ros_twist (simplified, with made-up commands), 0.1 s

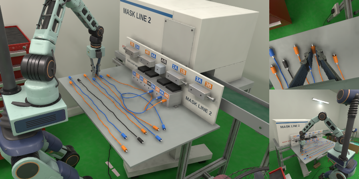R 426 343 23, 0 9 -100, 100 2 0, 12. Base. Camera -151 -991 696, 48 73 -48, 85 -53 5

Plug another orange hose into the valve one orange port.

twist: {linear: {x: 0.009, y: -0.003, z: 0.129}, angular: {x: 0.00, y: 0.01, z: -0.26}}
gripper: {position: 0.000}
cmd_vel: {linear: {x: 0.000, y: 0.000}, angular: {z: 0.00}}
